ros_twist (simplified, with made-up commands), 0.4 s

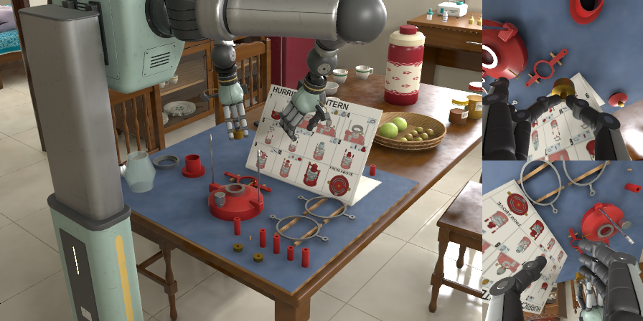R 429 -269 268, 12 35 -93, -94 35 1, 49, tips 0 -34 145, 23 32 147, 0 33 146, -23 33 147. L 465 5 197, 10 -11 -99, 71 70 -1, 5, tips 0 13 144, 23 -85 142, 0 -10 145, -23 -82 144. Base. Camera -727 -1074 863, 67 60 -44, 66 -75 -3

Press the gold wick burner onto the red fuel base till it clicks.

right_twist: {linear: {x: -0.005, y: -0.008, z: 0.000}, angular: {x: 0.00, y: 0.00, z: 0.00}}
right_gripper: {position: 0.049}
right_thumb: {thumb_x: 0.000, thumb_y: 0.000, thumb_z: 0.000}
right_index: {index_x: 0.000, index_y: 0.000, index_z: 0.000}
right_middle: {middle_x: 0.000, middle_y: 0.000, middle_z: 0.000}
right_ring: {ring_x: 0.000, ring_y: 0.000, ring_z: 0.000}
left_twist: {linear: {x: -0.005, y: -0.007, z: 0.002}, angular: {x: 0.00, y: -0.01, z: 0.00}}
left_gripper: {position: 0.000}
left_thumb: {thumb_x: 0.000, thumb_y: 0.000, thumb_z: 0.000}
left_index: {index_x: 0.000, index_y: 0.000, index_z: 0.000}
left_middle: {middle_x: 0.000, middle_y: 0.000, middle_z: 0.000}
left_ring: {ring_x: 0.000, ring_y: 0.000, ring_z: 0.000}
cmd_vel: {linear: {x: -0.207, y: -0.156}, angular: {z: 0.002}}
